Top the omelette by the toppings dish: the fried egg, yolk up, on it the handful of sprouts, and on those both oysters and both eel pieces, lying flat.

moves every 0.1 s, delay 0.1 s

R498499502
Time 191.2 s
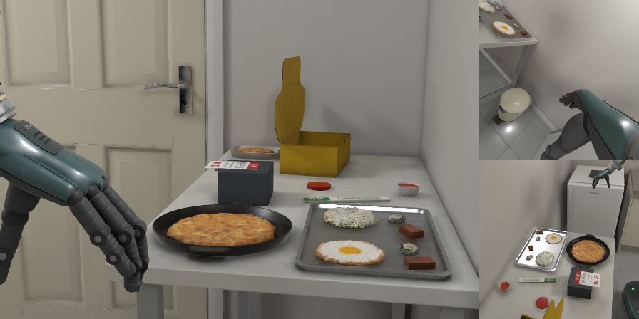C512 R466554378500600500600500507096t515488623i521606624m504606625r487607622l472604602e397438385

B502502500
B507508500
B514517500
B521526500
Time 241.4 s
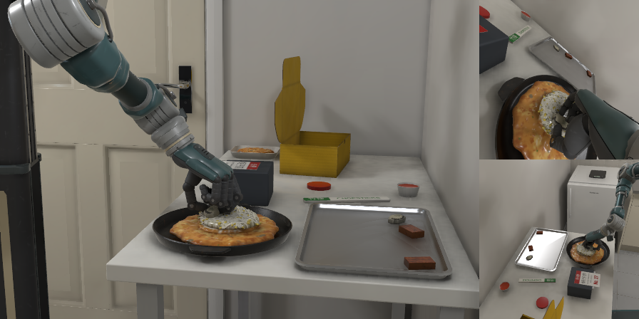C512 R491587526500600500598500481008t517530606i518563608m507543573r490541565l479539559e442501461

hold
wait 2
Rt500499500
Rt500497500i500503500l500500501
Rt500495500i499506500m500500501
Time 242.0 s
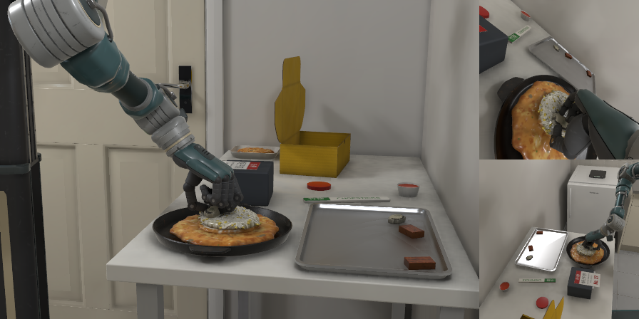C512 R491587526500600500598500481009t517529606i518563608m507543573r490541565l479539559e442500461

Rt500495501i499507500r500500501
Rt500496500
Rt500498500
R499497501
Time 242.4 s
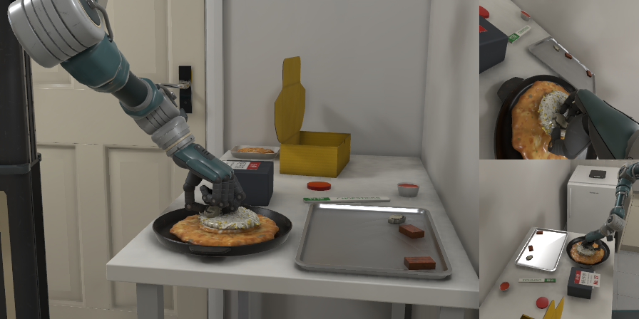C512 R491587526500600500598500481018t517524607i517570608m507543574r490541566l478539559e442500461

R499493501
R503487502t500497500i500503500
R508481502
R522482505500502500500
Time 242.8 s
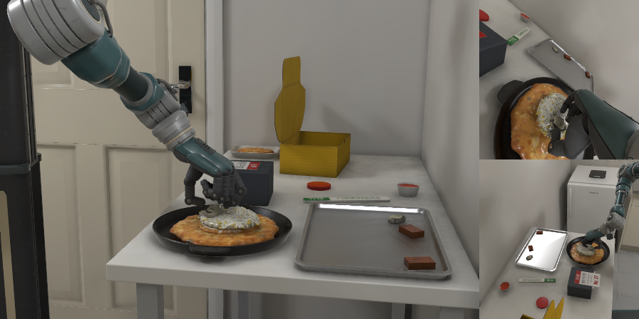C512 R492583526500600500598500481021t517522607i517572608m507543574r490541566l479539559e442499461

R539490508500505500500e520507510
R555498511500509500500e528517519
R564502512500511500500e532522526
R567504513499513500500e534524531
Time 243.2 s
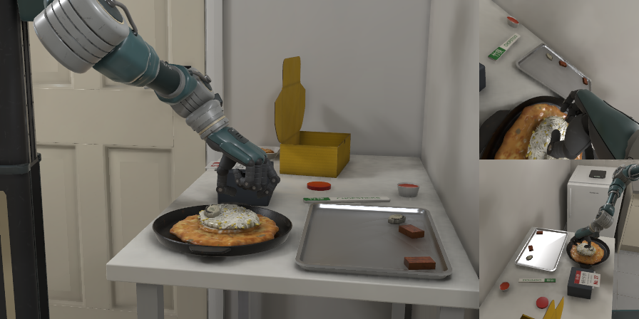C512 R510580529500600500596500472023t517520607i517573608m507543574r490541566l479539559e449502464

R567504513499513499500e536522535
R566503513500513499500e536519538
R566503512500514499500e536515542
R567503512500514499500e538512547
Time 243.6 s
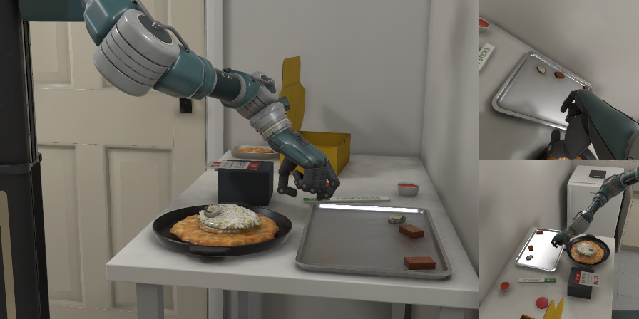C512 R538582534500600500589500455023t517520607i517573608m507543574r490541566l479539559e464511479

R566503512499513499500e538507550
R562503511499511499500e536503551
R555502510499509499500e532498549
R543502508e525495541
